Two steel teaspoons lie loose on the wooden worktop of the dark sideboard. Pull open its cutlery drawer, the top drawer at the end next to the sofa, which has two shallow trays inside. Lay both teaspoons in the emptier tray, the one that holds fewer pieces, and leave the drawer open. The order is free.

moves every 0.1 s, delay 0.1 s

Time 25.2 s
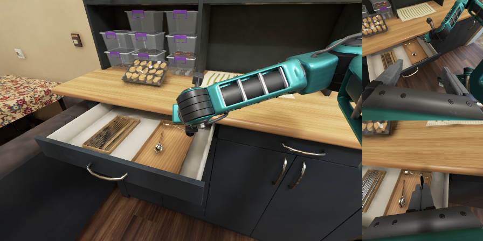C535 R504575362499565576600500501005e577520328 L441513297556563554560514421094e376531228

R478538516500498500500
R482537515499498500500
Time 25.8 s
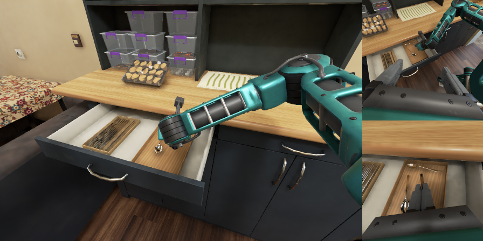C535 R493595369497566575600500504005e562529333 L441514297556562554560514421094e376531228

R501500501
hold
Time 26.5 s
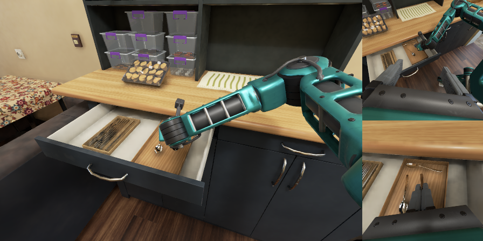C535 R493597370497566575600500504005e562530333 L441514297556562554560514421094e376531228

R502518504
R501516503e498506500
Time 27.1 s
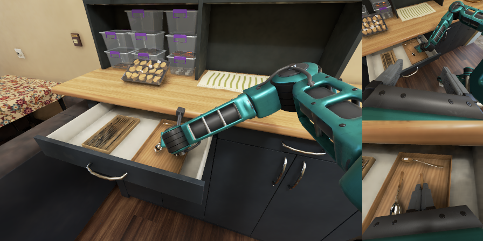C536 R494605373497565576600500504005e560533333 L441513297556563554560514421094e376530228

hold
hold
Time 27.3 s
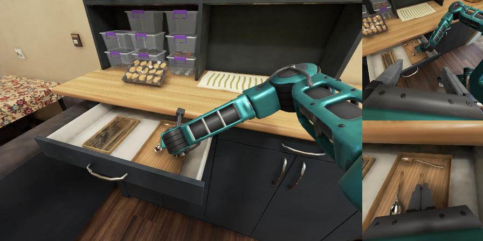C535 R494605372497565576600500504005e560534333 L441513297556562554560514421094e376530227

R500501500500500500521
hold
hold
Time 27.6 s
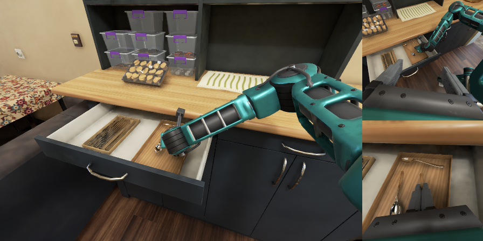C535 R494605372497565576600500504005e560534333 L441513297556562554560514421094e376530227

hold
hold
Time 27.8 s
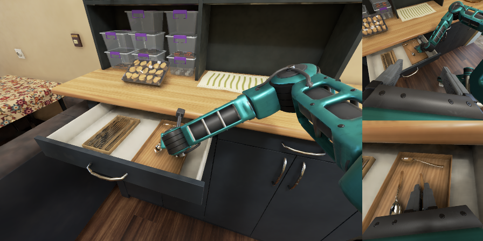C535 R494606372497565576600500504015e560534333 L441513297556562554560514421094e376530227

hold
hold
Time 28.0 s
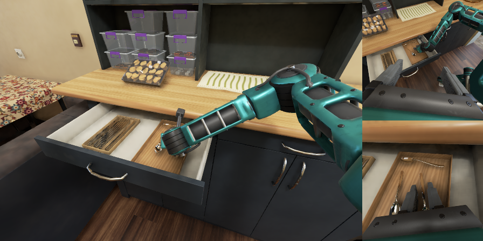C535 R494606372497565576600500504026e560534333 L441513297556562554560514421094e376530227

hold
R500493500
R500484498500500500540
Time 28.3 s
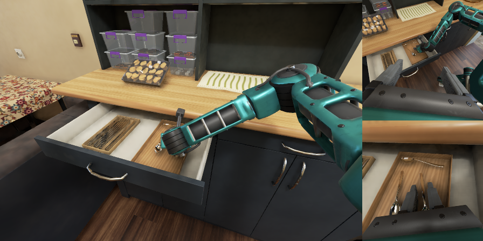C535 R494606372497565576600500504026e560534333 L441513297556562554560514421094e376530227

R500472493500500500540
R500463488500500500540
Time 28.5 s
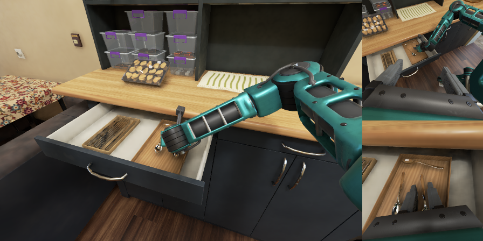C535 R494602372497565576600500504027e561532333 L441513297556562554560514421094e376530227

R500455483500500500540
R501452480500500500540e509476497
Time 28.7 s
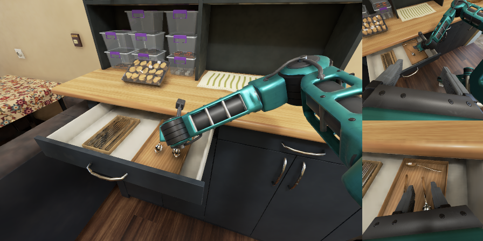C535 R494594369497565576600500505045e563529332 L441513297556562554560514421094e376530227

R501453479500500500540e506475496
R501457479e505479496
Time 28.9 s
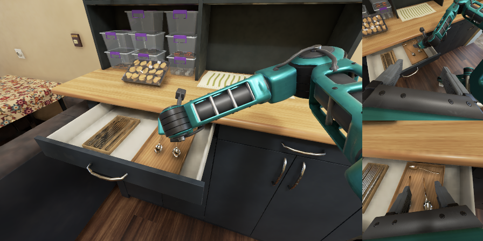C535 R494584365496565576600500505063e565524332 L441514297556562554560514421094e376531227

R501468484e503483496
R501479491e502489498
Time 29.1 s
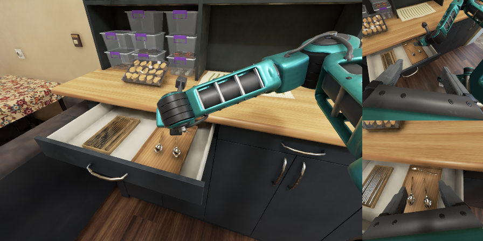C535 R494574360496565576600500505081e567519331 L441513297556562554560514421094e376530227

R500491496e499495499
R500498499e499498500
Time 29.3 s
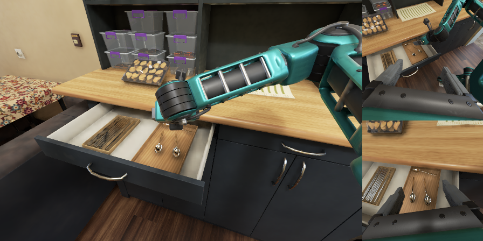C535 R495569358496565576600500505094e567516330 L441513297556562554560514421094e376530227

hold
hold
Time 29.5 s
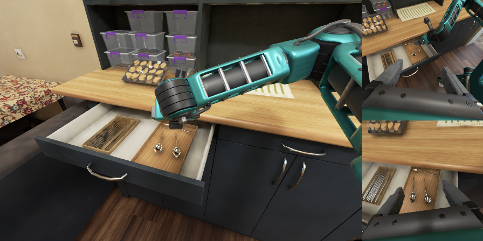C535 R495568358496566575600500505094e567516330 L441513297556562554560514421094e376530227

hold
hold
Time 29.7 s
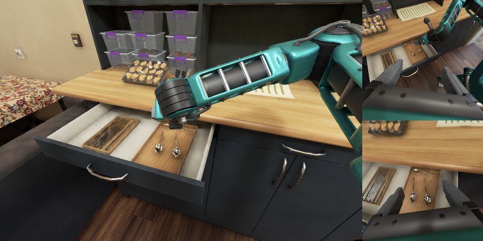C535 R495568358496566575600500505094e567516330 L441513297556562554560514421094e376530227

hold
hold
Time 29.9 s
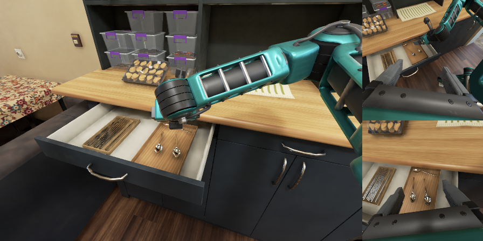C535 R495568358496566575600500504094e567516330 L441513297556562554560514421094e376530227

hold
hold
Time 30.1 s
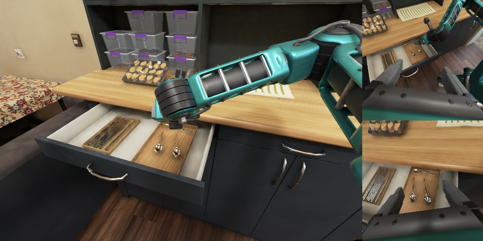C535 R495568358496566575600500505094e567516330 L441513297556562554560514421094e376530227

hold
